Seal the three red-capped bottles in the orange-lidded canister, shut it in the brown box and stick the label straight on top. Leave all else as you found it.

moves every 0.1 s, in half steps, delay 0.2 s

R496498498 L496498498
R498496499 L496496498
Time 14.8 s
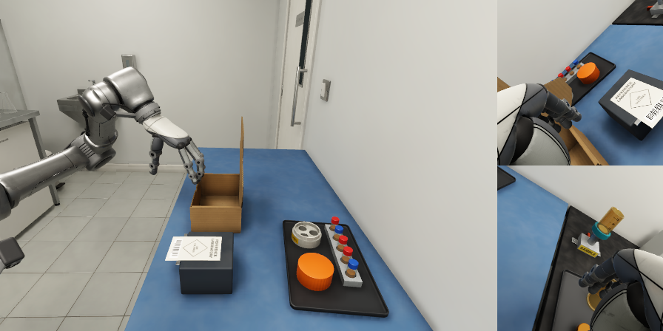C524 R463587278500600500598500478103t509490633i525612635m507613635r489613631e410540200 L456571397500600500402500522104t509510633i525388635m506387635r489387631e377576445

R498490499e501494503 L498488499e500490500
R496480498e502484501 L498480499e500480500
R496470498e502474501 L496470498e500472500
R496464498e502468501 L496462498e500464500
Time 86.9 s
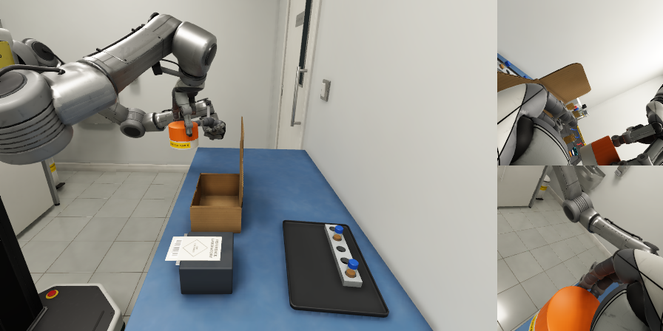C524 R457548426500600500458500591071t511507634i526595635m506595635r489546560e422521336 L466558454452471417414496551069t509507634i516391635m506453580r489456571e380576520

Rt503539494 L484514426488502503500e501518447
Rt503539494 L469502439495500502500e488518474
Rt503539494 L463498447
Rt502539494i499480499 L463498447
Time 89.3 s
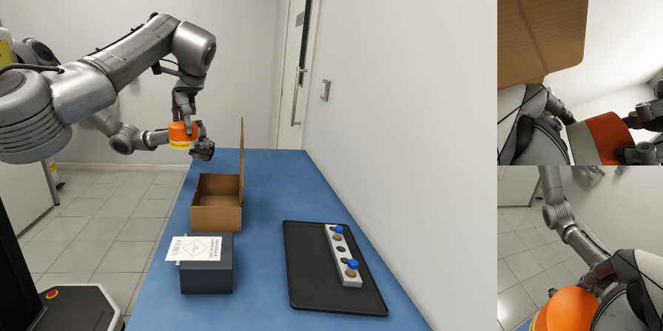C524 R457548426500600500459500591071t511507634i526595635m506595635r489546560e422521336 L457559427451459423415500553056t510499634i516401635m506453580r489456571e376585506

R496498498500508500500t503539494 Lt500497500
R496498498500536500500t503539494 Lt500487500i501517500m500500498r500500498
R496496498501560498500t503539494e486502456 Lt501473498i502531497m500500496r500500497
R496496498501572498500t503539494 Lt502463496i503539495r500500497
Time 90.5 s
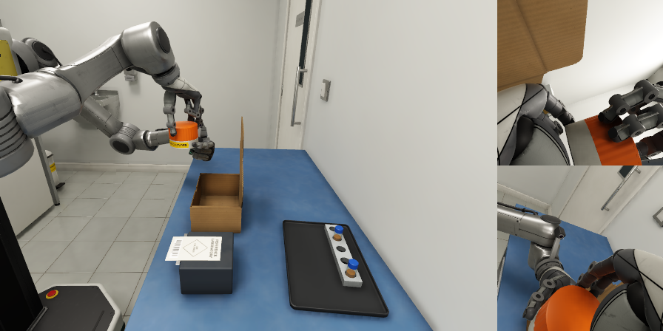C524 R457548426500600501557499582071t512508634i529596635m507596635r489546560e417523324 L457559427449460424417500555048t511493634i516406636m507453571r489455563e376585505

Rt503535494i495476499 Lt502463494r500499498
R495498496497506501500t504535494i495475498m499478496 Lt501464495
Rt504535494 Lt501464495m500499499r500498499
Rt504535494i494475498 Lt501464495
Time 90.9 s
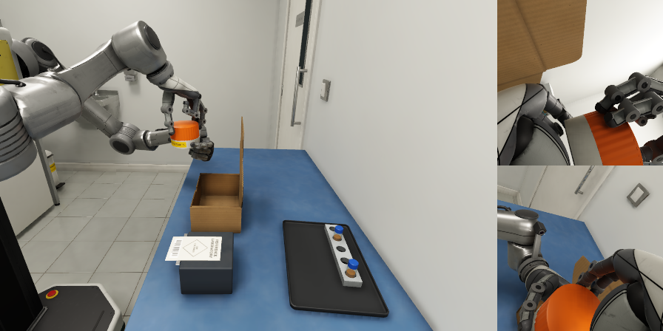C524 R457548426501600501567498574071t512509634i529597635m507597635r489546560e417524325 L456559426449460424417500556047t512493634i515407636m507451568r489453560e376585505

Rt504535494 Lt501464495
Rt504535494 Lt500476498i503525497
Rt504535494 Lt500494500i501506500r500501500
Rt504535494 Lt500501500i500499500
Rt505535494 L503500508
Rt505536494m501479497 L504504511i500501500
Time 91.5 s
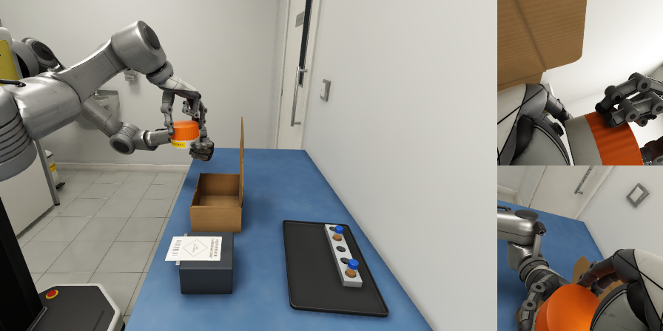C524 R457548426501600501567498574071t512509634i527597635m505596635r489546560e417524324 L457559427450460424416500555050t511495634i515405635m507451568r489454560e376585505

Rt505536494 L513512524t500499500i500501500
Rt505536494 L522516542t500502500i500499500
Rt505537494 L533510556t499506500i501494500m500501505r500501504
Rt505538494 L536500564505498498500t499509500i501490500m500501506r500503507
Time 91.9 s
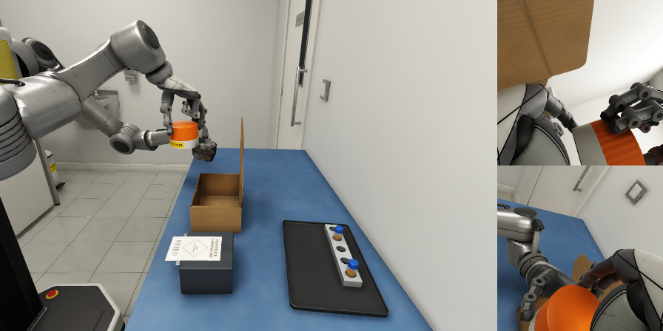C524 R457548426501600500568499573071t512508634i527596635m505595635r489546560e417523325 L460561432451459423415500553052t511496634i515404635m507451568r489454560e377584506

Rt505538494 L529492565516494494500t499510500i501489500m500500506r500503507
R502504501500496500500t505538494 L516488559525488490500t499509499i501491499m500500506r500501506
R517526501500486500500t505538493i497478498m502481497 L503486546531486486500m500501506r500500504
R535552501500476500500t505538493 L494486535535484483500m500501505r500500503e489474566
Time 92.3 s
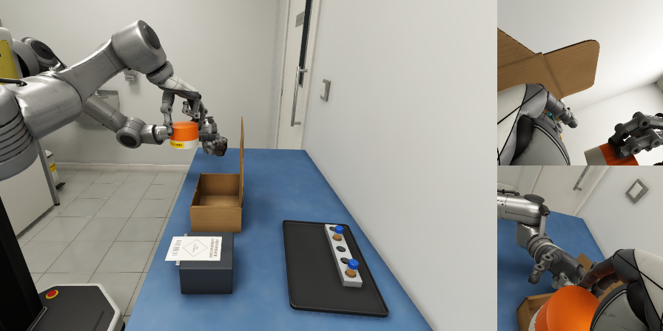C524 R457548426500600500568500574071t512508634i527595635m505595635r489546560e417523325 L467561445454470417413498549070t509508633i516390635m507452575r489457568e380578513

R548570501500466500500t505538494 L491486529536484484500t500501500r500500502
R556580503500462500500t505538494 L490486526538484485500
R559582502500462500500t505538494 L490484526539484483500
R553582501501464498500t505538494 L488484525539482483500
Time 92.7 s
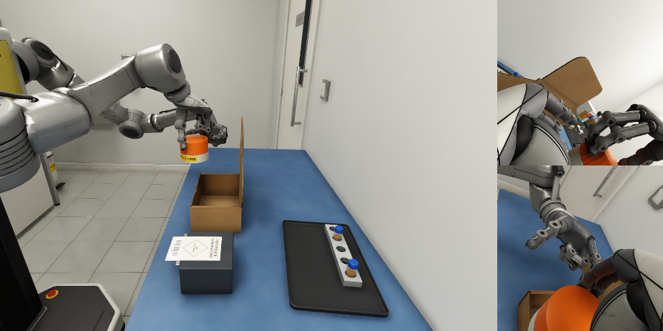C524 R467563427500600499549501587071t511507634i527595635m506595635r489546560e417529327 L466560452462499407407496538074t509511633i517388634m507453580r489457571e376573528

R542580500503474499500t505538494 L488484525539482483500
R529578500501484498500t505538494 L486484524539484483500
R518576500501492498500t505538494 L487486523539484483500
R512574499t505538494 L488486521539484483500
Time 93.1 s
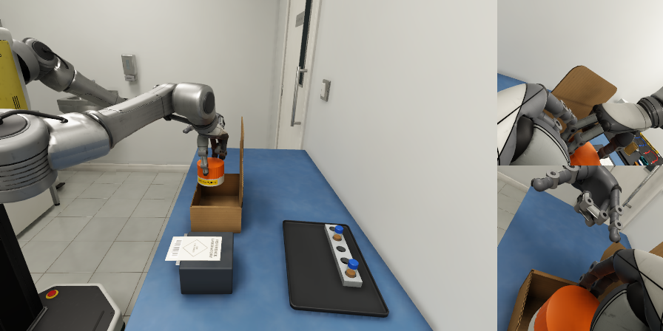C524 R477581427499600500530501595071t511507634i527595635m506595635r489546560e418535333 L465559458476530408403499525073t509510633i517388634m507453580r489457571e371563542

R510570498t505538494 L488486521539484483500
R508564497t505538494 L488486521539482483500
R503552499t505538493i496478498 L488488521539482483500
R501538498t505538494e498512513 L489488519539484483500
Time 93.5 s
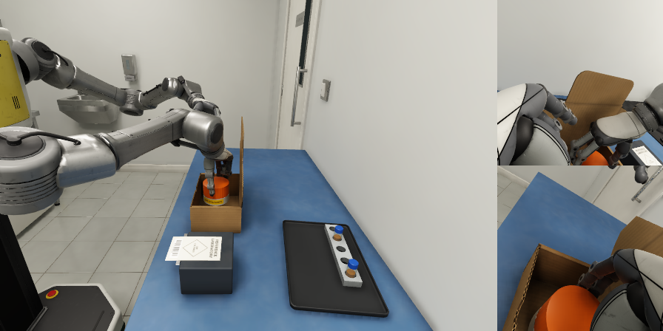C524 R480596427499600500529500596071t511507634i527595635m506595635r489546560e416543337 L463557463493558419401506513073t509510633i517388634m507453580r489457571e367555551

R498528499t505538494 L487488518537484482500
R498520499t505538494 L487488518537484482500
R496512498t505538494 L489488519539484483500
Rt505538494 L490490517541484484500
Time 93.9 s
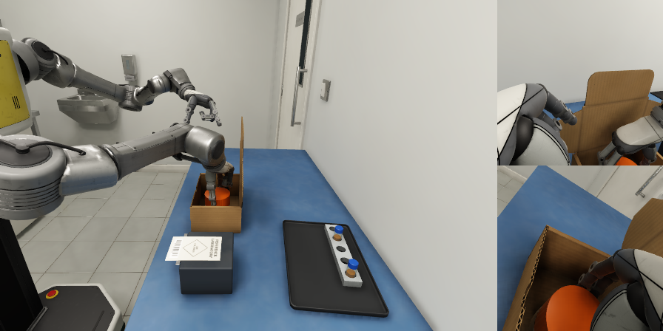C524 R480604427500600500529500596071t511507634i527595635m506595635r489546560e415546339 L462556469511578438401516503073t509510633i517388634m507453580r489457571e366552554

Rt505539494 L490490517539484483500
Rt506538494 L490490517539482483500
Rt506538494 L488492516538482485500
Rt506538494 L489492515538484485500
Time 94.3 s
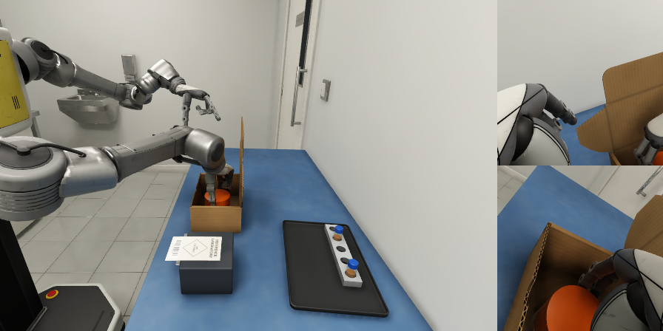C524 R480604427500600500529500596071t511507634i527595635m506595635r489546560e415546339 L461555475527590466404528497073t509510633i517388634m507453580r489457571e368551553

Rt506538494 L491494514537486487500
Rt506538494 L492496512533486487500
Rt506538494 L493496510525490490500
L495496506518494495500
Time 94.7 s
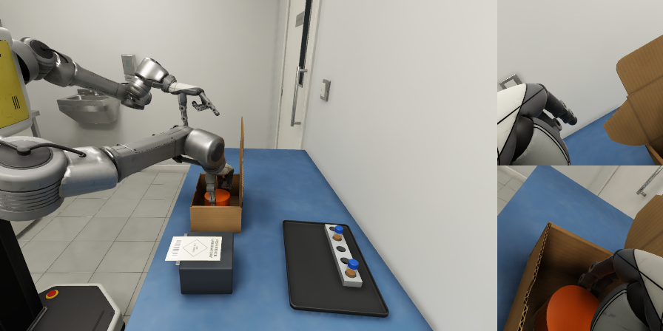C524 R480604427500600500529500596071t511507634i527595635m506595635r489546560e415546339 L459554479540592494408539495073t509510633i517388634m507453580r489457571e371550551

L496498503510496498500
hold
L497498496
hold
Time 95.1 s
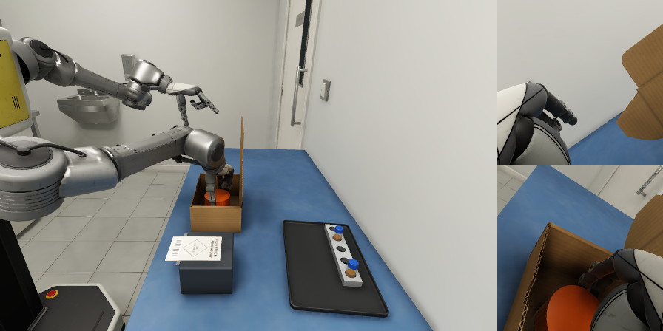C524 R480604427500600500529500596071t511507634i527595635m506595635r489546560e415546339 L459553481542591502410542495073t509510633i517388634m507453580r489457571e373550550

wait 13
R497500496501498498500t503522499i497487500m501490499
R497500496501496498500t500502500i500499500m500499500
Rt500499500i500501500m500501500
hold
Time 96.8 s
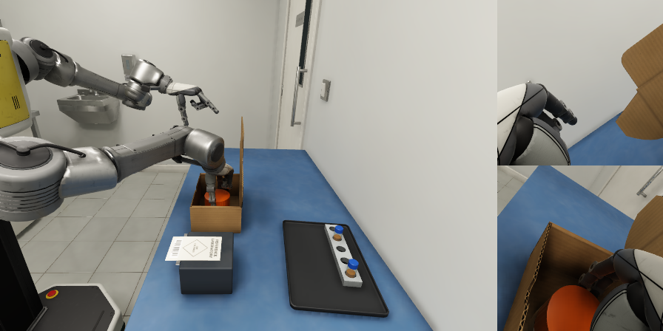C524 R480604427501600500528500596072t511506634i527596635m506595635r489546560e415546339 L459553481542591502409542495073t509510633i517388634m507453580r489457571e373550550

R498498499500498500500t500499500i500501500m500501500
R498492499 L499498493
R496468498t499496500i500504500m500504500 L504496469
R495442497t499492499i499507500m501507500r500498505 L509492440
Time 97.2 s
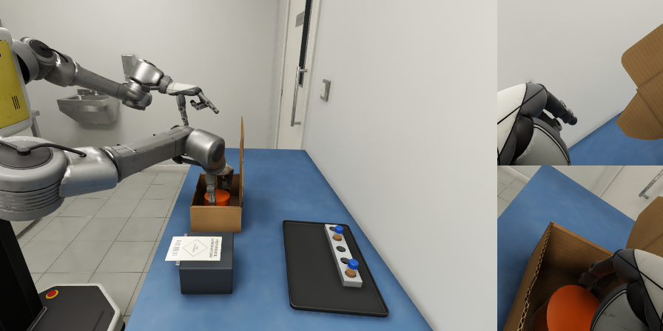C524 R480604427500600500527500596076t511504634i528597635m506597635r489546560e415546339 L459553481542591502409542495073t509510633i517388634m507453580r489457571e373550550

R490426493i498507500m501508500r500497507 L514490416e568508437
R484426483504504500500t499496500m501505500r500498508 L516490401e576502425
R468452456512514494500i499501500m500501500r500499506 L516488397
R449484427518522491500r500500504 L516488397
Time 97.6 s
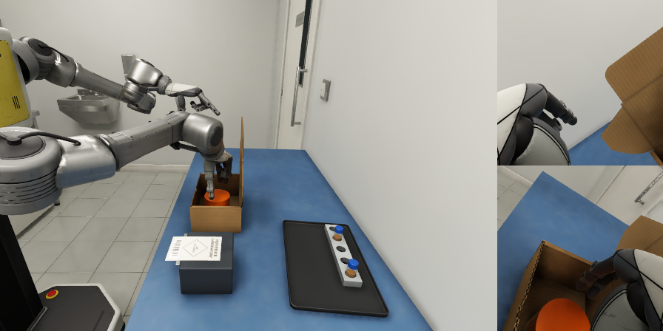C524 R479590426501600501528499596092t510497633i526605635m507605635r489543567e416540334 L462552465542591502409542495073t509510633i517388634m507453580r489457571e386552537

R435502414523526489500t500501500 L515488394500502500500
R431510412523528489500r500500501 L515488394e556496407
R433514413523528489500r500500501 L515488403e548490414
R434514415523526489500 L514490416e539488423
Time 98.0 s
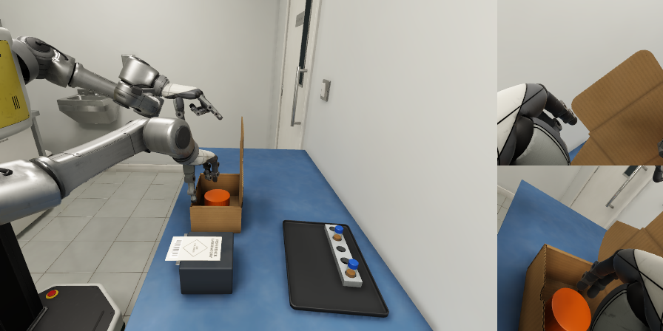C524 R467589410511598514544482588091t510498634i526605635m507605635r489543571e400549309 L466550442542591502409542496073t509510633i517388634m507453580r489457571e400552517

R436514421523526489500 L511492434e529490439
R441514428520524490500 L507494452e519494456
R453512445515520492500 L502496477
R466508459510514494500
